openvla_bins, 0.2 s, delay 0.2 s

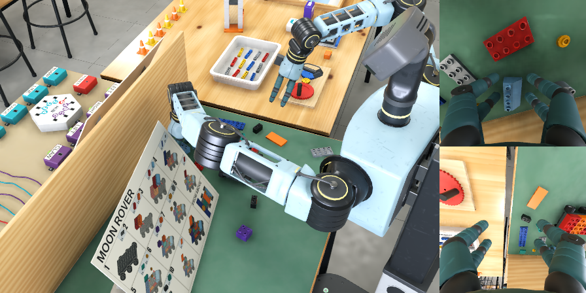R 191 -171 1483, -22 64 74, -30 68 -67, 77, tips 18 -46 131, 19 47 131, -19 45 131, -19 -46 131. L -113 4 1489, -2 67 74, -71 51 -49, 43, tips 19 30 131, 19 -29 131, -19 -29 131, -19 29 131. Base. Camera 1973, -3 -71 -71

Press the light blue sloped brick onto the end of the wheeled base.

128 128 128 128 128 128 174 128 128 128 128 128 128 128 128 128 128 128 128 127 128 127 127 128 128 99 128 128 128 128 128 128 128 128 128 128 128 128 128 128 128
